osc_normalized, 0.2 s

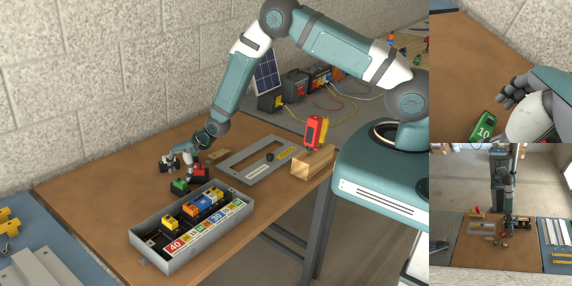R 637 135 889, 1 17 -99, 100 -3 0, 58, tips 15 10 124, 21 83 125, 4 83 125. Base. Camera -67 855 1588, 53 -68 -50, -78 -62 2

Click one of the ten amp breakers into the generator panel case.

[-0.006, 0.003, -0.065, 0.000, 0.000, 0.000, -0.20, 0.000, 0.000, 0.000, 0.000, 0.000, 0.000, 0.000, 0.000, 0.000, 0.000, 0.000, 0.000]
